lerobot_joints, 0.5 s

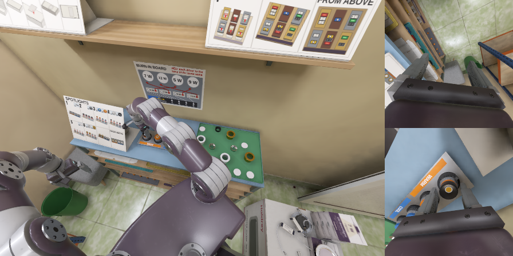R joints -2 69 5 57 0 50 90, 601 -169 67, 0 0 -100, 100 4 0, 55. L joints 5 46 13 79 0 42 -5, 536 229 129, 0 0 -100, 0 100 0, 94. Torso joints 748. Base. Head -42 53. Camera 0 -50 816, 45 -41 -80, -67 -74 0
{"right_j1.pos": -2.0, "right_j2.pos": 68.7, "right_j3.pos": 4.9, "right_j4.pos": 56.7, "right_j5.pos": 0.1, "right_j6.pos": 49.8, "right_j7.pos": 89.6, "right_grip.pos": 58, "left_j1.pos": 4.8, "left_j2.pos": 46.0, "left_j3.pos": 13.3, "left_j4.pos": 78.6, "left_j5.pos": -0.1, "left_j6.pos": 42.0, "left_j7.pos": -4.8, "left_grip.pos": 100, "t1.pos": 747.6, "forward.pos": 0.0, "left.pos": 0.0, "turn_left.pos": 0.0, "pan.pos": -42.3, "tilt.pos": 52.8}

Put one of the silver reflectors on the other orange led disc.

{"right_j1.pos": -2.1, "right_j2.pos": 67.1, "right_j3.pos": 4.9, "right_j4.pos": 57.6, "right_j5.pos": 0.1, "right_j6.pos": 50.4, "right_j7.pos": 89.6, "right_grip.pos": 58, "left_j1.pos": 4.8, "left_j2.pos": 46.0, "left_j3.pos": 13.3, "left_j4.pos": 78.7, "left_j5.pos": -0.1, "left_j6.pos": 42.0, "left_j7.pos": -4.8, "left_grip.pos": 100, "t1.pos": 747.6, "forward.pos": 0.1, "left.pos": 0.0, "turn_left.pos": 0.0, "pan.pos": -42.1, "tilt.pos": 52.7}
